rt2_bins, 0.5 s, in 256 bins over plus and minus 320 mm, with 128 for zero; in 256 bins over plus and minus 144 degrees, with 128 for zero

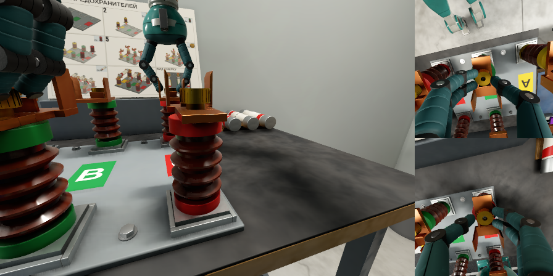R 572 -147 148, 0 -1 -100, -31 -95 1, 28, tips 0 -23 145, 12 22 147, -12 22 147. L 351 38 151, -1 1 -100, 43 90 1, 21, tips 0 20 145, 12 -18 147, -12 -18 146. Base. Camera 179 -43 142, 85 -44 -29, -46 -89 0

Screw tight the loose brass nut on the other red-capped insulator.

0 128 128 128 128 128 128 197 128 128 128 128 128 128 128 128 128 128 128 128 128 128 87 248 128 125 127 128 131 127 128 130 127 128 128 128
